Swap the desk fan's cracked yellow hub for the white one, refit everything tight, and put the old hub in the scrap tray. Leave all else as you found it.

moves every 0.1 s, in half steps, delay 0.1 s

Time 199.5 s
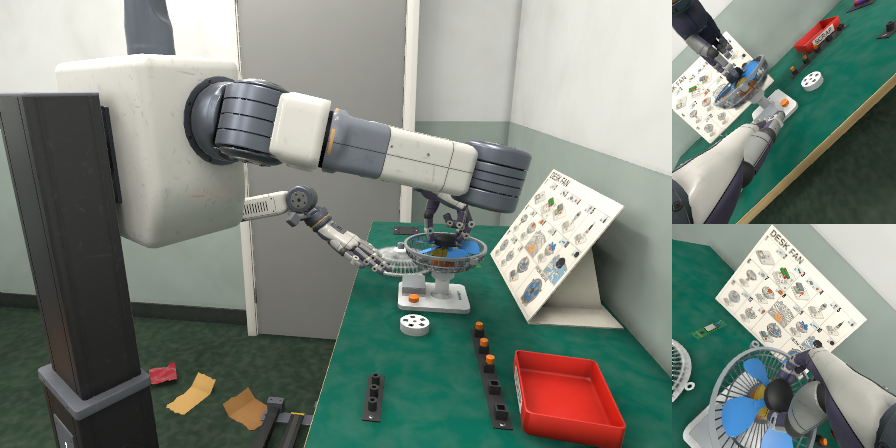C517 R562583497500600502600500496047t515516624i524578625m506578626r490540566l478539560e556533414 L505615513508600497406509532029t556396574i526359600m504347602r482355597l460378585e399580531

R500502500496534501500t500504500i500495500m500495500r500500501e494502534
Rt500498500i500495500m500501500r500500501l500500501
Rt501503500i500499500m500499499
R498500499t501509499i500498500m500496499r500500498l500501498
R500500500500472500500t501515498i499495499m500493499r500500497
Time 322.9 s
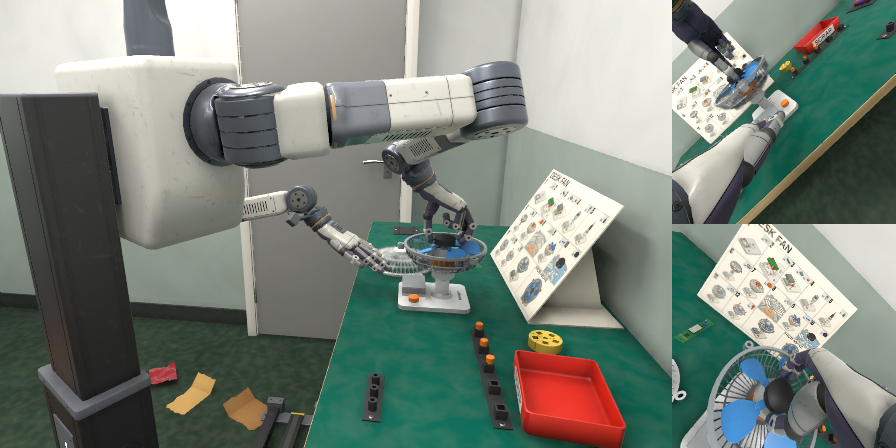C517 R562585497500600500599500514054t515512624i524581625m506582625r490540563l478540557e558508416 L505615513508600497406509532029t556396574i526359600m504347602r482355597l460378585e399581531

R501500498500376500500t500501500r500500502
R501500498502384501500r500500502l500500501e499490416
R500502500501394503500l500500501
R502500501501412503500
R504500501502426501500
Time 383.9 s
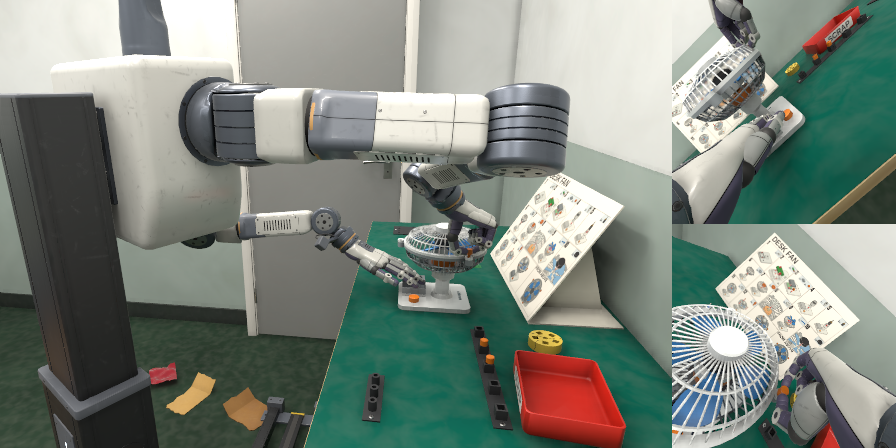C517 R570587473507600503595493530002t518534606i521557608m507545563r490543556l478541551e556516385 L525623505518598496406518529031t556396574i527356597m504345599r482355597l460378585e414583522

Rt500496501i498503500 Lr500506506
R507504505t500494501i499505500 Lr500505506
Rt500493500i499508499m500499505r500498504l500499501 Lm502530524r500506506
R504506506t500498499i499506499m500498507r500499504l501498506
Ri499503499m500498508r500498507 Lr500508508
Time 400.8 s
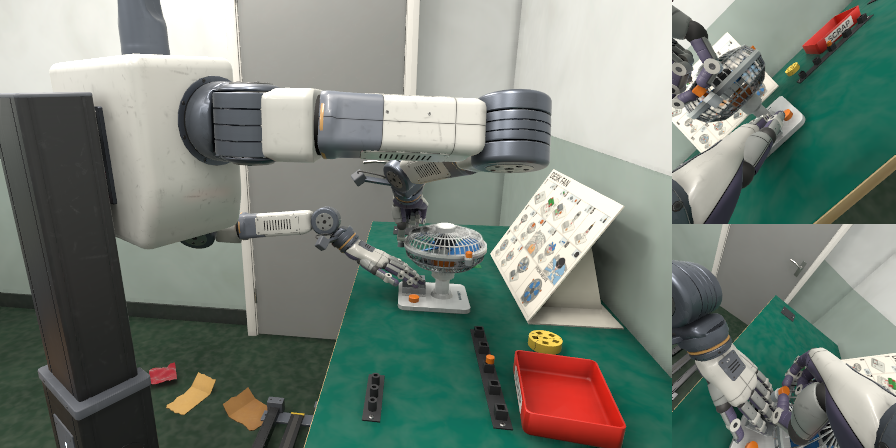C517 R538587503502600507522492597002t517534606i519558608m507545563r490543556l478542551e559517401 L525623505518598496406518529031t556396574i527356597m504345600r482355597l460378585e414583522

hold
R510524502
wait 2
R510514502t501512494i502487493
R510506502t500501500i500499500
R510504502t500498500i500502500
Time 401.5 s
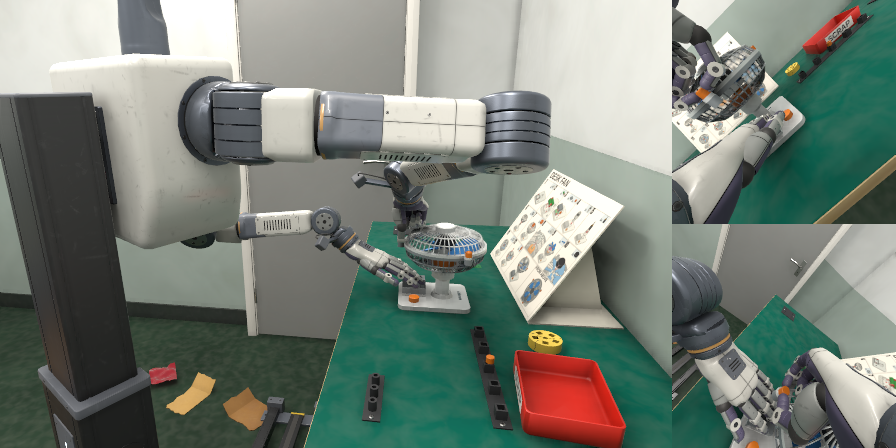C517 R538588503502600507522493597002t517534606i518558608m507545563r490543556l478542551e559518401 L525623505518598496406518529031t556396574i527356597m504345600r482355597l460378585e414583522

Rt500495501i500504500
Rt500495500i500505500
R508502503t500499500i500501500
R509478505t500499500i499504500m500499504r500498504l500499503
R509448503500502500500t500499500m500500506
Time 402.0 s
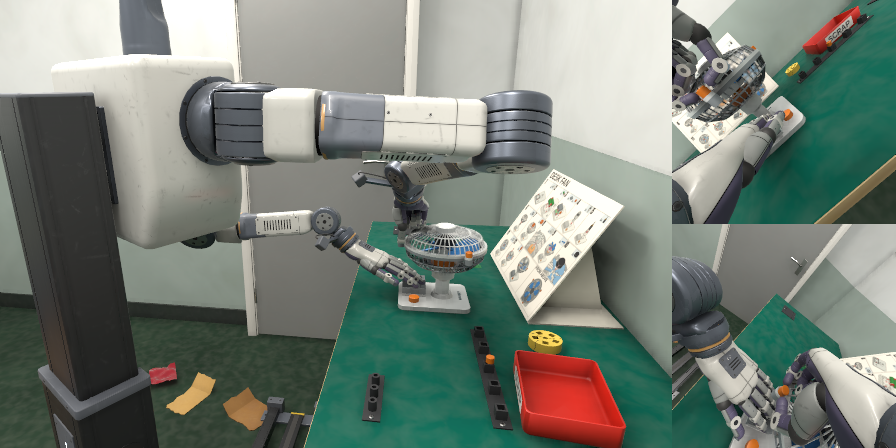C517 R538588503502600506522493597009t517529606i518563608m507545563r490543556l478542551e559518401 L525623505518598496406518529031t556396574i527356597m505345600r483355597l460378585e414583522

R514420490500514500500m500500506r500498507l501498506
R519416471499532502500m499500506r500500504l501499503e497462467 Le534490495
R531438439499562502500m499499505r500500504l500500502e494476457
R542472409497590501500r500500502l500500502e494490453 Le533488497
R549506390497608501500r500500502e494508459 Lr500506508
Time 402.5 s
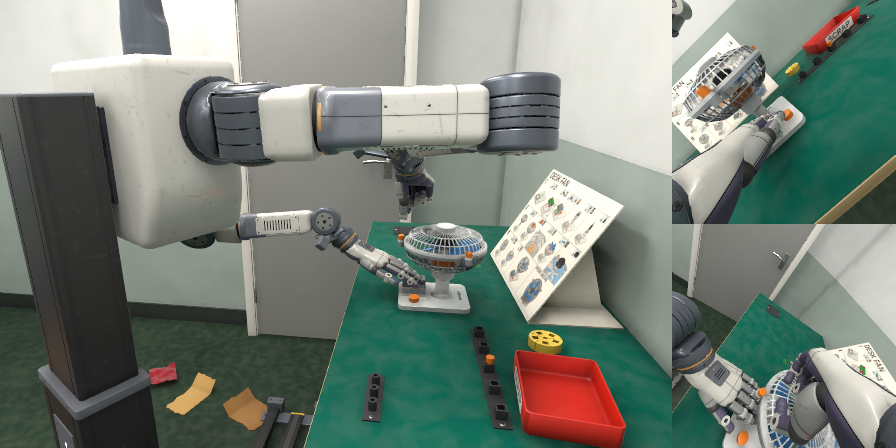C517 R540572498503600506540493592011t517528606i517566608m506544572r490541563l478540556e558511395 L525623505518598496406518529031t556396574i527356597m505345600r483355597l460378585e414583522

R551524389498614499500m500500501r500500502e497514478
R550536391498614499500l500500502e501516492 Lm501531524
R550542393498612499500r500499501e500516500
R549550394498608499500r500499501 Lr500506507
R548556396498606499500l501500501
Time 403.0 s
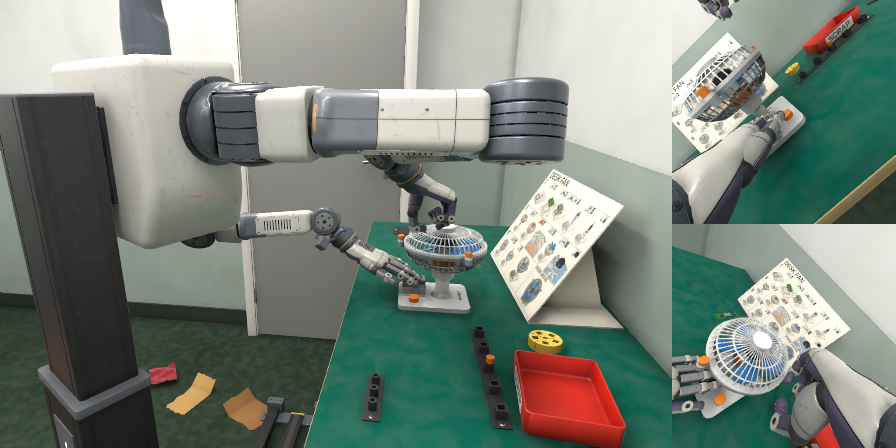C517 R551576469506600502598493519011t517528606i517566608m506543574r490541566l478539559e557515388 L525623505518598496406518529031t556396574i527357597m504345600r482355598l460378585e414583522

R548560396497604501500 Lm501530524
R548566396497604501500 Lr500506506
R547572400497602501500e495520485 Li499510509r500506507
R545576406497598501500 Lr500505505
R543582411497592501500 Lr500505505
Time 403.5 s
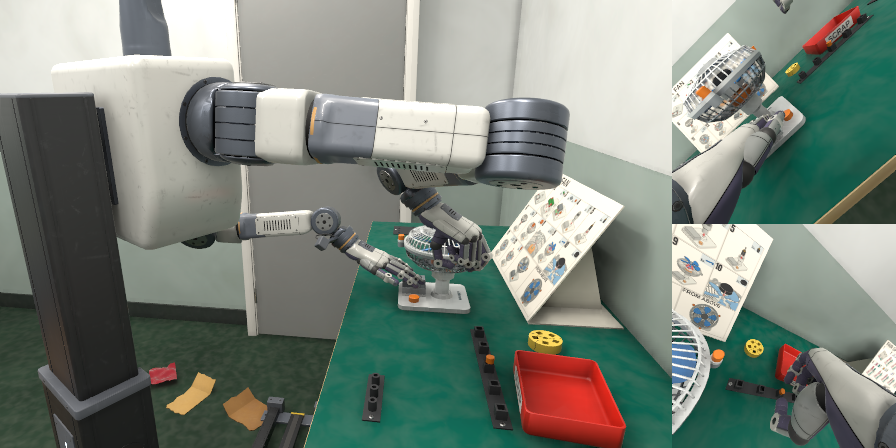C517 R559587446506600497585494447011t517528606i517566608m506543574r490540566l479539560e556520385 L525623505518598496406518529030t556396574i527357597m504345600r482356598l460378585e414583522

R539586416497584501500 Li499510509
R534590429498570499500 Li499511510r500505504
R527588448498554499500 Lr500505504
R519576471498534499500 Lr500505504
R513558488499518502500 Lr500504503
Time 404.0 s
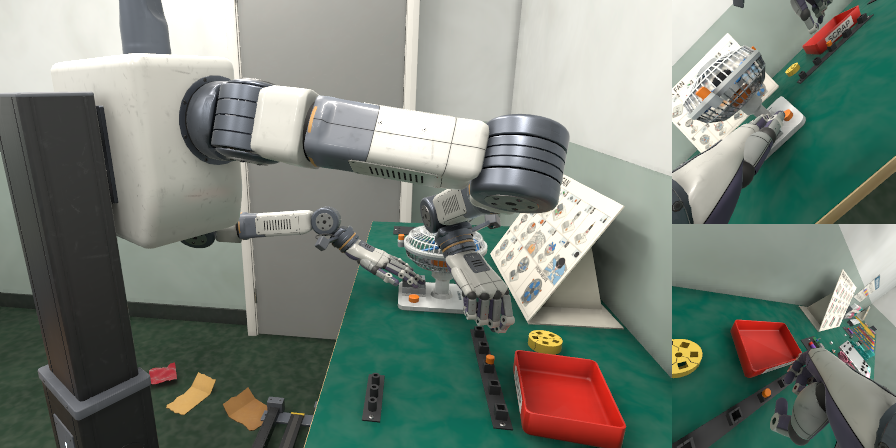C517 R566606427503600493537493407011t517528606i517566608m506543574r490540566l479539560e554525382 L525623505518598496406518529030t556396574i526358597m504346601r482356599l460378585e414583522

R509534499 Lr500503502
Lr500502501
Li500511510r500501500
Lm502529523r500501499
Li500511511r500500498
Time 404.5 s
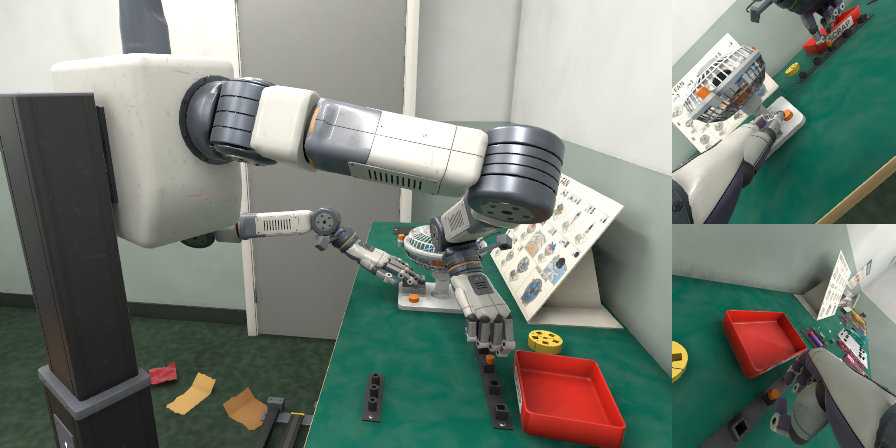C517 R566613425502600493529493405011t517528606i517566608m506543574r490540566l479539560e554528383 L525623505518598496406518529030t556396574i526357597m504346600r482356598l460378585e414583522

Lr500500497
Li500511511r500501499
Li500510511r500498496
Lr500501501
Li499511512m501530525r500499500
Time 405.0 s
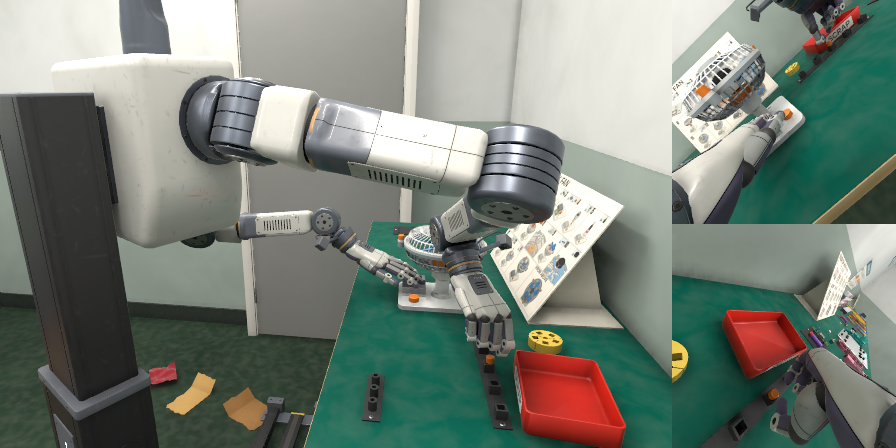C517 R566613425502600493530493405011t517528606i517566608m506543574r490540566l479539560e554528383 L525624505518598496406518529032t556396574i527356596m505344599r482354594l460378585e414583522

R508506503 Lm501530525r500498500
Li499512512r500501504
hold
R510514502 Li499513512
R513524500 Li499512512m501531525
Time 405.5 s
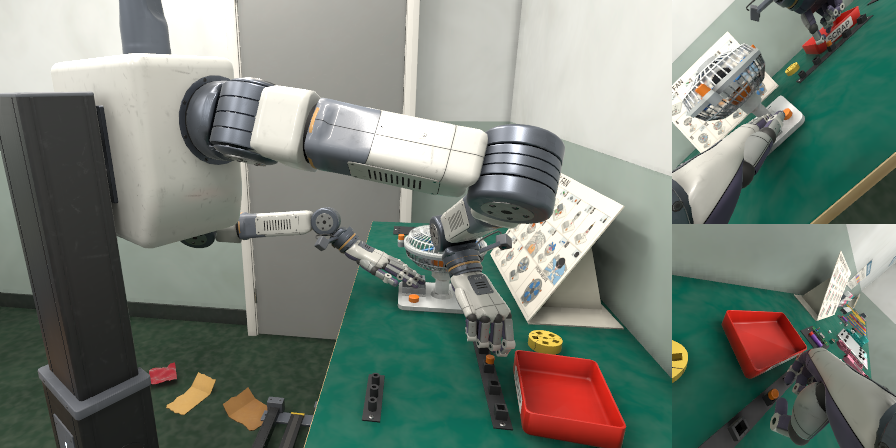C517 R566613425502600493530493405011t517528606i517566608m506543574r490540566l479539560e554528383 L525624505517598495406518529032t556396574i527355596m505344598r482353595l460378585e414583522

R513532500 Li499512511r500503503
R510532502e503502510 Li499512512
R508528503 Li499513512
R507522505
Lm501531525r501503503
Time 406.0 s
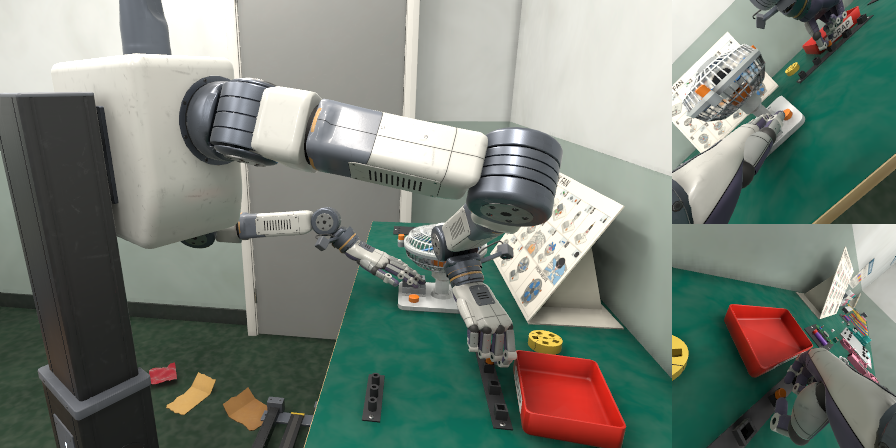C517 R567619425502600493530493405011t517528606i517566608m506543574r490540566l479539560e555529385 L525624505518598495406518529031t556396574i527356596m504344599r482354596l460378585e414583522

R506510502 Li499513512r501503504
Li499513513
Lr501504504
hold
R508504503t501505500i501494499 Lr501504504
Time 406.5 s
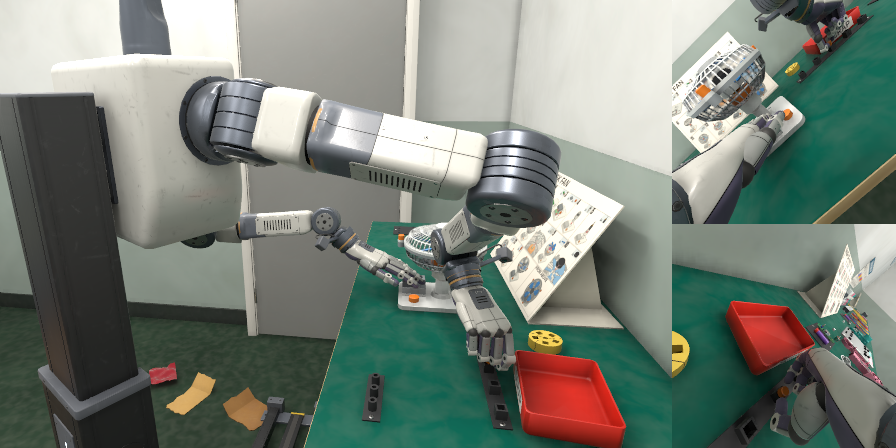C517 R567620425502600493530493405011t517528606i517566608m506543574r490540566l479539560e555530385 L525624505518598496406518529031t556396574i527356596m504344599r482354596l460378585e414583522

hold
R508502503t500504500 Lr501504505
R507504505i501495500
hold
Rt500498500i499500500 Lr501505505
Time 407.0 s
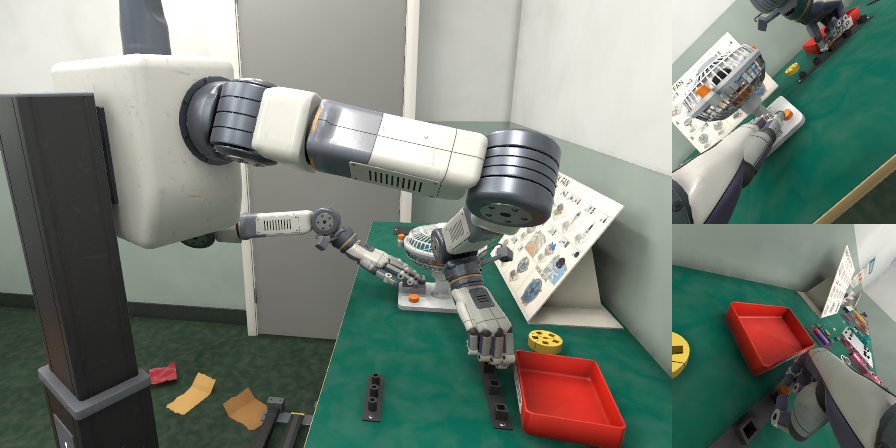C517 R567619425502600493530493405004t517533606i519560608m506544574r490540566l479539560e555529385 L525624505518598495406518529031t556396574i527356596m504345599r482354596l460378585e414583522

Rt501502498i500498498m500500499r500500499l500500499 Lr501505506
Rt501506496i501494496m500500497r500500497l500500497 Li499514513
R506498502t501509496i502491495
R508480503t500507497m500500497r500500497l501500497
R508454507t500509497i501491496m500500497r500500497l501501498
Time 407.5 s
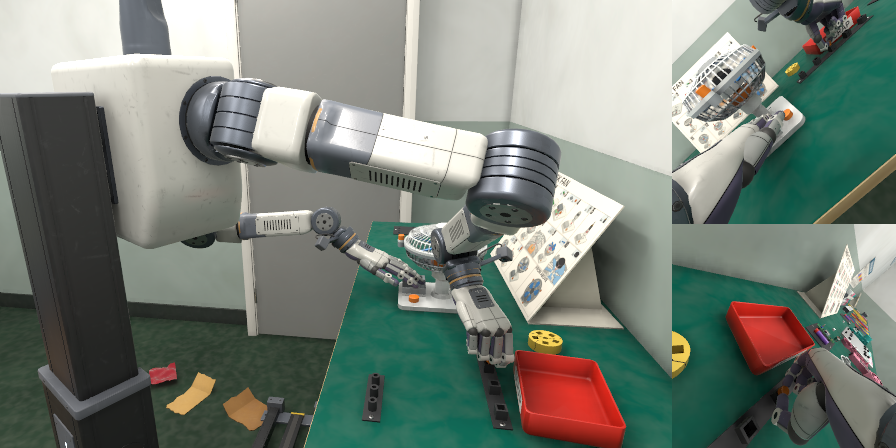C517 R567619425502600493530493405002t518534605i519558607m506544571r490540564l479540557e555529385 L525623505518598496406518529031t556396574i527356597m504345599r482354597l460378585e414583522

R509430516500498500500m500500497r500500497l501501498
R511412534500494500500t501509496i502490495m500500497r500500497l500500498 Lm500530524
R514406556499490502500i502490495m500500497r500500497l500500498
R516410578499488502500 Lr501505506
R517416593499486502500m500500497r500501497l500500498e517476559
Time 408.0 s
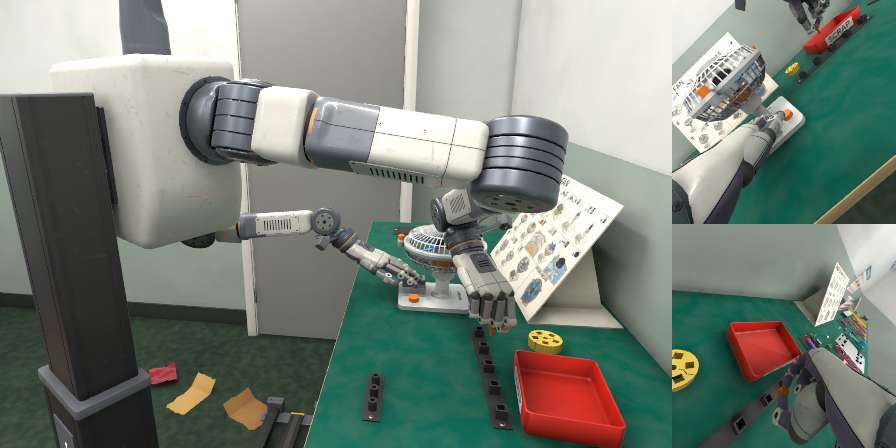C517 R568600431502600494534493406002t518534606i519558608m506544566r490540559l479540554e556524385 L525623505518598496406518529031t556396574i526357597m504345599r482354597l460378585e414583522

R519426600498484499500 Lm501529524r501505505
R521434606497482501500e515472580
R521440612499482502500m500501498r499501499l500501499e512468590 Lr501504504
R522446615500482500500e508458594 Lr501506506
R521452618500482500500e502452601 Le533490497
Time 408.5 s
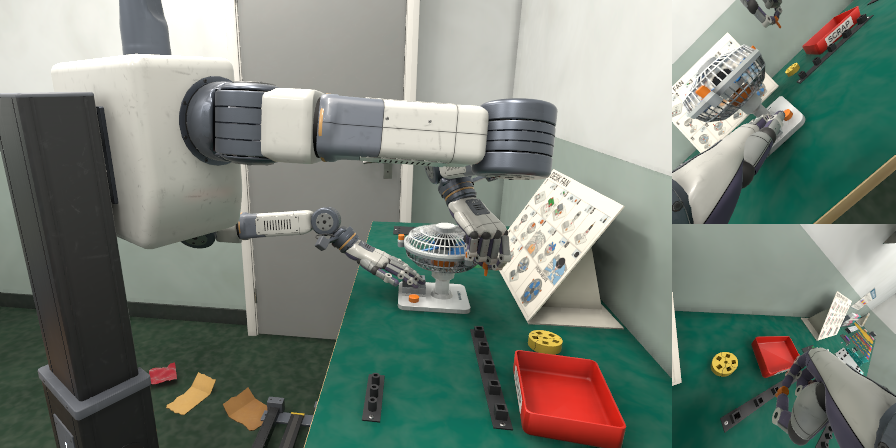C517 R571583452503600493545493411002t518534606i519558608m506544564r490541557l479540552e559519400 L525623505518598496406518529031t556396574i527357597m504345600r482355597l460378585e414583522

R520458620500480500500r500502499l500501499e493438606 Lr502506506
R521462623499480502500e484432613
R523468623500480500500e473426614
R524474626500480500500e466444611
R524480628502480501500e462466605 Lr501506507
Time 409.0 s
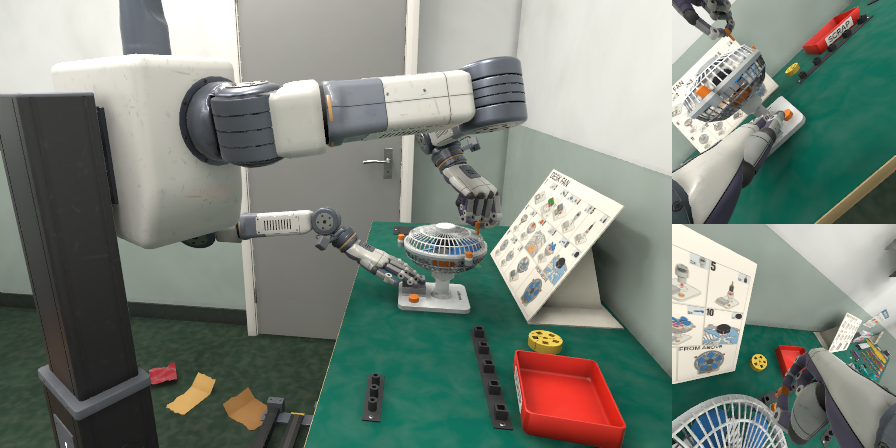C517 R574572479504600493558492419002t518534606i519558608m506545562r490543556l478542551e557505425 L525623505518598496406518529031t556396574i527357597m504345600r482355597l460378585e414583522

R524492628502478501500e460496605
R524506628500478500500e453514604
R522528615500480500500
R518554592500486500500
R515568559502490501500
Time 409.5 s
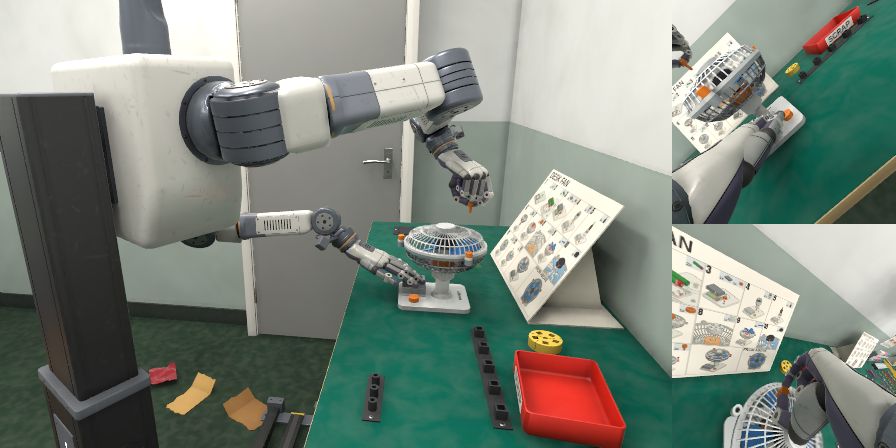C517 R577570508505600494570493429002t518534606i519558608m506545562r490543556l478542551e546503450 L525623505518598496406518529031t556396574i527357597m504345600r482355597l460378585e414583522

R511566529
R510550508 Li500513512
R509530503500500500500
hold
hold
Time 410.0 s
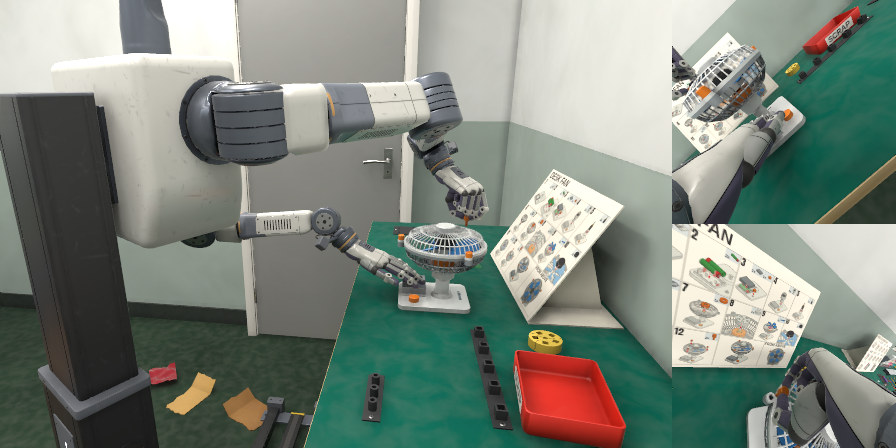C517 R578581515505600495573493432002t518534606i519558608m506545562r490543556l478542551e542511457 L525623505518598496406518529030t556396574i527357597m504345600r482355597l460378585e414583522

hold
hold
Li499512512r501507506
R508506503
hold
Lr502508507
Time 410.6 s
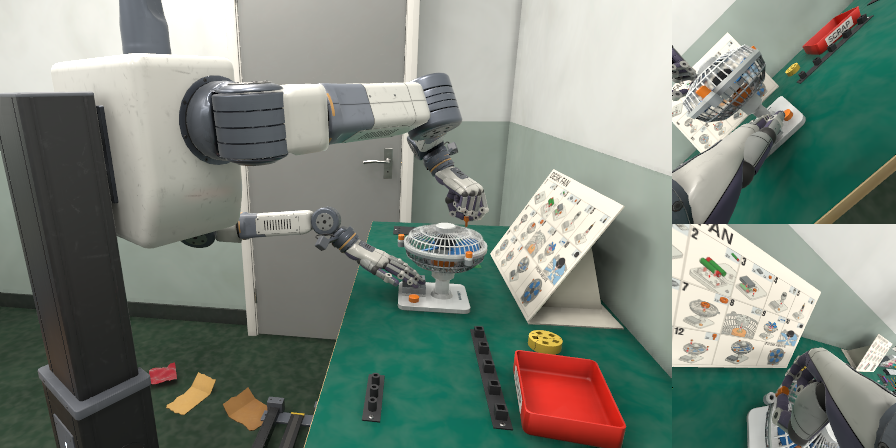C517 R578580515505600495573493432002t518534606i519558608m506545562r490543556l478542551e542511457 L525623505518598496406518529031t556396574i527357597m504345600r482356597l460378585e414583522

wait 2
R509518503 Li500512511r501506507
R509528503 Lr501507508
Lr501506507
R509516503 Lr501508508
Li499512511r501507508
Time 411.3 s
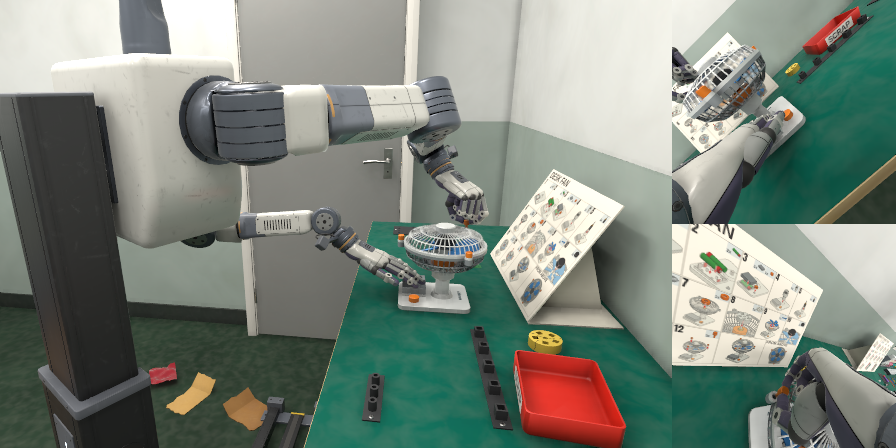C517 R579583515505600495573493432002t518534606i519558608m506545562r490543556l478542551e542513457 L525623505518598496406518529031t556396574i527357597m504345600r483356597l460378585e414583522

R508508503
hold
R507510505 Lr501506507
R509512505 Li499511511
R509516505
R509516505 Lr501507507
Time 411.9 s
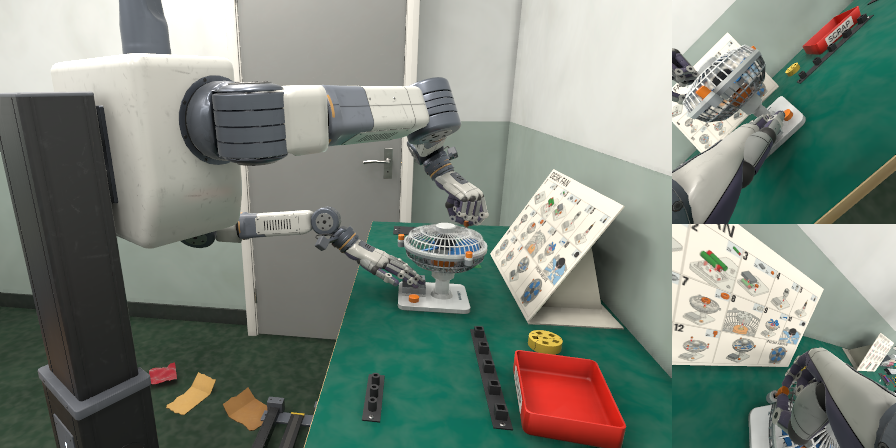C517 R578584515505600495573493432002t518534606i519558608m506545562r490543556l478542551e542513458 L525623505518598496406518529030t556396574i527357597m504345600r483355598l460378585e414583522

R508516503 Lr501508508
Lr501508507
Lr500506506
Lm501529524
hold
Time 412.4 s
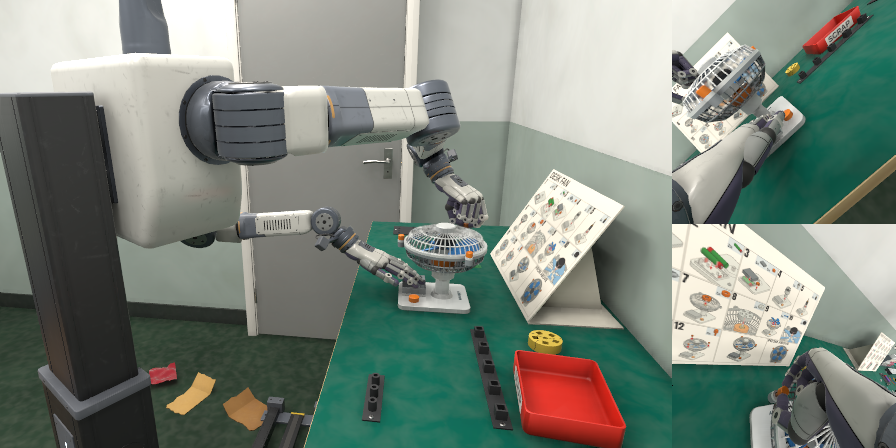C517 R578585515505600495573493432002t518534606i518558608m506545562r490543556l478542551e542514458 L525623505518598496406518529031t556396574i527356597m504345600r482355597l460378585e414583522

Rt501511494i502488493
R509512505t502515492i503485491 Lm501530524
R509518505t502516492i503484490
R507522505t502517491 Li500512511
R508524503
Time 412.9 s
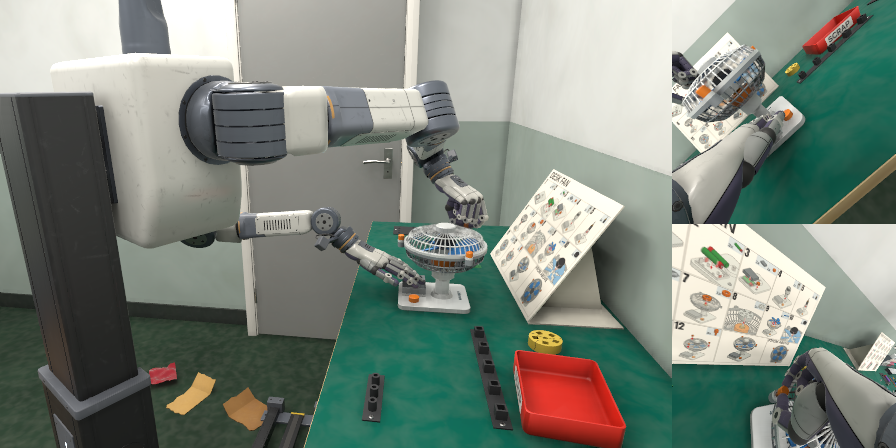C517 R579585515506600495573493432002t518534606i519558608m506545562r490543556l478542551e542514458 L525623505518598496406518529031t556396574i526356597m504345600r482355597l460378585e414583522

Ri502483489 Lm501531524
hold
Lr501506507
Li500511511m502530524
hold
R509516505t504521488i504479486 Lr501505506
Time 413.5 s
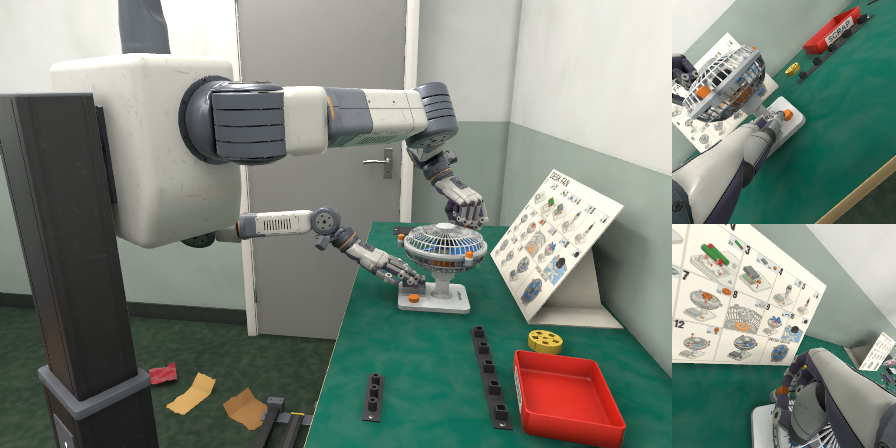C517 R578586515506600495573493432002t517534606i520558608m506545562r490543556l478542551e542515458 L525623505518598496406518529030t556396574i527357597m504345600r482355598l460378585e414583522

R507520505t504522487i504478485 Li500511511r501505505
R507522505i504478484
R505524504 Lr501506506
R507526505 Lr501505505
hold
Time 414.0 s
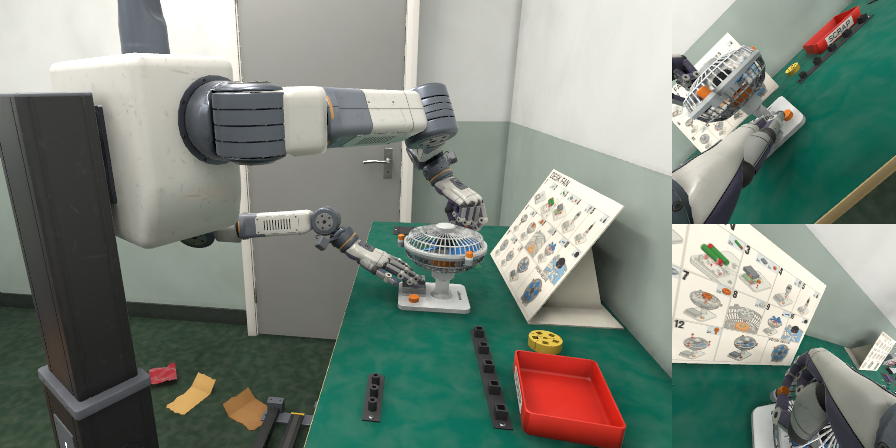C517 R578587515506600496573493432002t518534606i519558608m506545562r490543556l478542551e542515458 L525623505518598496406518529030t556396574i527357597m504345600r483356599l460378585e414583522

Lr501505504
Li500510510r501505504
Lr501504503
Lr501503502
R507528505 Li500510509r500502501
R505532504 Lr500501500
R505534504 Lr500501499
R505536504t503523486i505478485 Lr500500498
Lr500500497
Lr500501499
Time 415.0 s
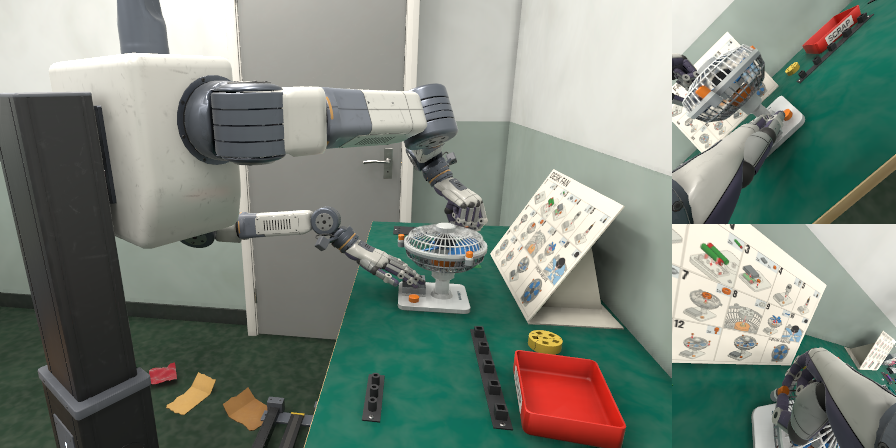C517 R578587515507600496573492432002t518534605i519558607m506545562r490543556l478542551e542516458 L525623505517598496406518528031t556396574i526356596m504345599r482354596l460378585e414583522

hold
Li501511511r500501501
Lr500501502
R507534505e496508505 Li501511512
R507538505e494506504 Li501512512r501501502
R505540504 Lr501501503
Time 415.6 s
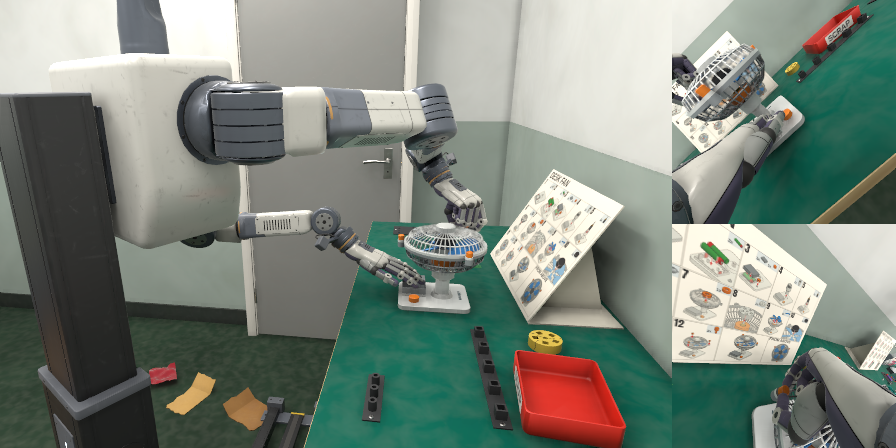C517 R578588515507600496573492432002t518534605i518558607m506545562r490543556l478542551e542516458 L525624505517598496406518528032t556396574i527356596m504344599r482355595l460378585e414583522

R507538505499500504500 Li501512512
Li501512512r500502503
hold
Li501513512r500503503
R505532504t502517491i504483490
R505520504t500506497i501493497
R505508504t500499500i500501500 Li500513512r500502503
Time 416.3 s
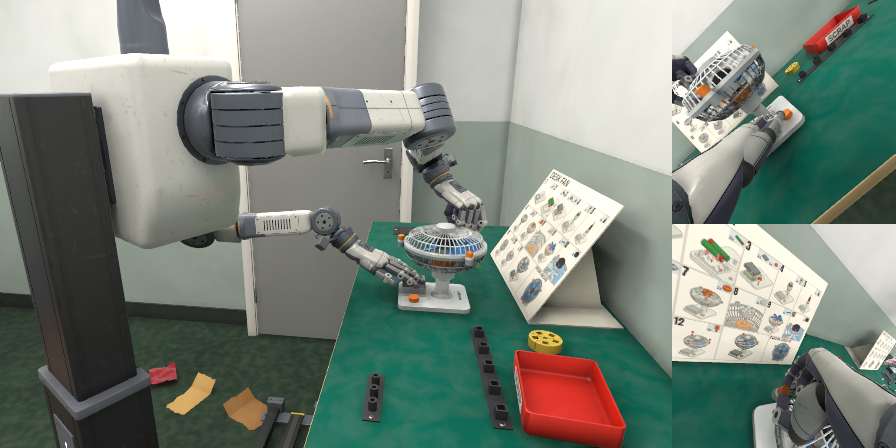C517 R578588515506600496573493432002t518534605i518558607m506545562r490543556l478542551e541516459 L525623505517598496406518528031t556396574i527356596m504344599r483354596l460378585e414583522

R507506505t500496501i500503500 Li500513513
Rt500494501i499505500 Lr500503504
R508508503 Lr499503504
R508504503t500499499
R508484503 Lr499504504
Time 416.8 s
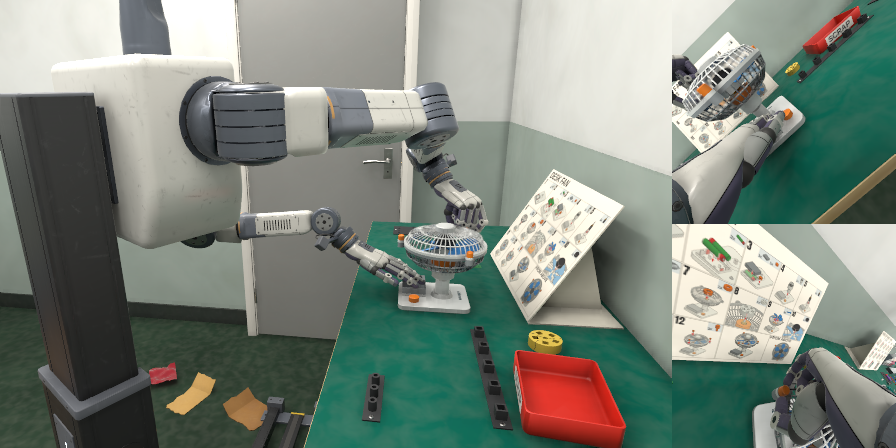C517 R578588515505600495573493432010t517529606i518563607m506545562r490543556l478542551e542515458 L525624505518598496406518529031t556396574i527356596m505344599r483354596l460378585e414583522

R509460503 Lr499503503
R509452503t500500501i500501500m500499505r500499502l500499501 Li499514513r499503504
R509460503t500500501m500498507r500498506l501498505 Lr499504505
R507482505m500498508r500498504l500498504 Lm501531525
Rm500500506r500497504l501498506 Lr499503504
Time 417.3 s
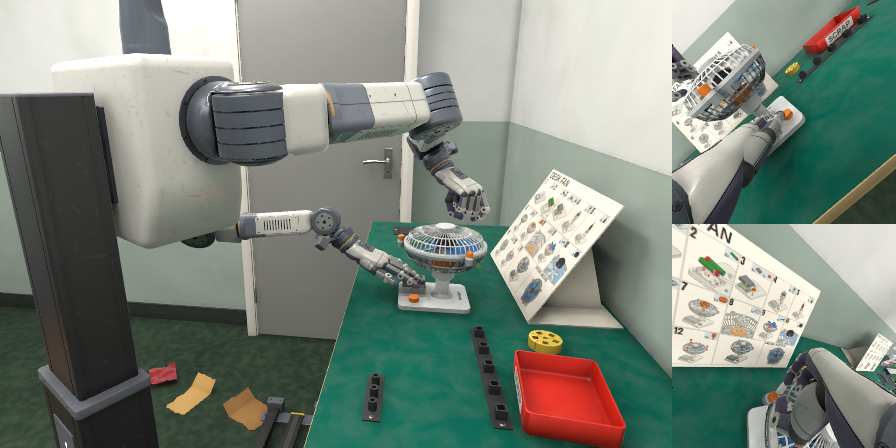C517 R578580515505600496573493432009t518529606i518564608m506543567r490542558l478541552e543511457 L525623505518598496406518529031t556396574i527356597m505344599r482354597l460378585e414583522

Rm500501505r500498504 Lr499502503
Rl501500504
Lr499504504
Rr500501502l500500501 Lr499504504
Lm501531524r499503503
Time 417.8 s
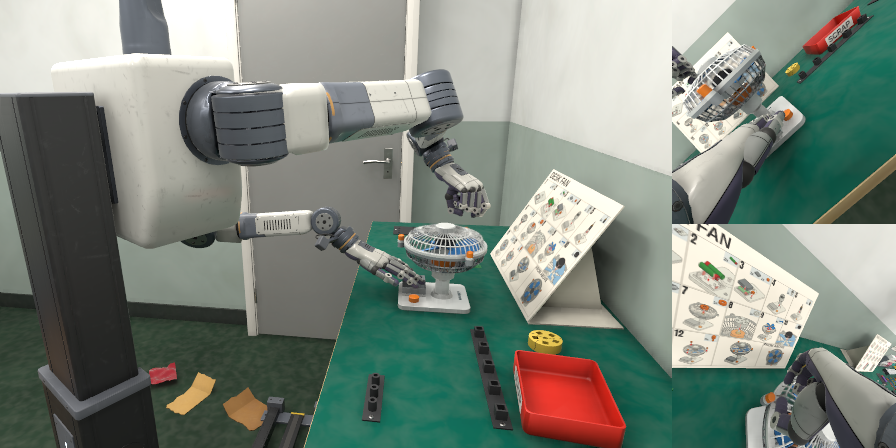C517 R578578515505600495573493432010t518530606i518565608m506544574r490539564l479539559e543510457 L525623505518598496406518529031t556396574i527357597m504345600r482355598l460378585e414583522

hold
Lr499503502
Rr500500501 Lr500503502
Lr500502501
Lr500501500
Li500512511m501529523r499501499
Rt500499501i499501502 Lr499500498
Rt501493509i498509511 Lr499499497
R509508503t501478517i497524517 Li500511511r499498495
Rt500468516i498533513 Lr499497495
Rt498467507i500527505 Lr499497494
